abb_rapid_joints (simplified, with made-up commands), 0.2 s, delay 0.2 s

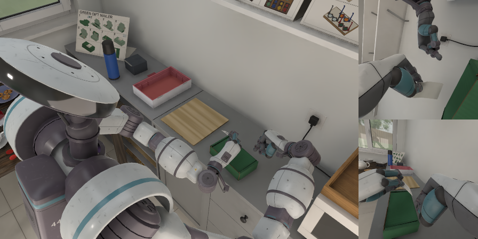R joints 48 23 -25 76 85 -74 -35, 738 -75 941, -20 45 -87, 55 79 28, 0, tips 30 54 100, 26 60 154, 9 54 93. L joints 57 23 -90 98 -58 -101 65, 683 33 960, 75 60 -27, -52 28 -81, 0, tips 22 -49 152, 30 -65 155, 6 -67 154. Torso joints 548. Base. Camera -77 -515 1958, 46 56 -69, 77 -64 -1
T_ROB_R: MoveAbsJ [48.3,23.2,-25.3,76.4,84.9,-73.8,-34.6], v10, fine, tool0;
T_ROB_R: g_MoveTo 0.0;
T_ROB_R: Set_thumb [29.5,54.1,99.9];
T_ROB_R: Set_index [26.1,60.1,153.7];
T_ROB_R: Set_middle [8.9,54.0,92.8];
T_ROB_L: MoveAbsJ [57.0,23.1,-90.2,98.5,-57.8,-100.7,64.8], v10, fine, tool0;
T_ROB_L: g_MoveTo 0.0;
T_ROB_L: Set_thumb [21.8,-48.5,152.5];
T_ROB_L: Set_index [30.2,-65.0,154.6];
T_ROB_L: Set_middle [5.9,-67.2,154.1];
Set_torso [548.3];
Set_base [0.0,0.0,0.0];

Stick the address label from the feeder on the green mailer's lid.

T_ROB_R: MoveAbsJ [50.8,21.4,-25.7,70.6,87.6,-76.7,-40.9], v150, fine, tool0;
T_ROB_R: Set_thumb [29.2,54.7,99.7];
T_ROB_R: Set_index [25.9,61.2,153.7];
T_ROB_R: Set_middle [8.7,53.8,93.1];
T_ROB_L: MoveAbsJ [53.9,17.0,-87.5,93.3,-61.1,-99.0,63.1], v150, fine, tool0;
T_ROB_L: Set_thumb [22.1,-53.8,150.7];
T_ROB_L: Set_index [30.0,-61.7,153.5];
T_ROB_L: Set_middle [6.3,-65.7,153.5];
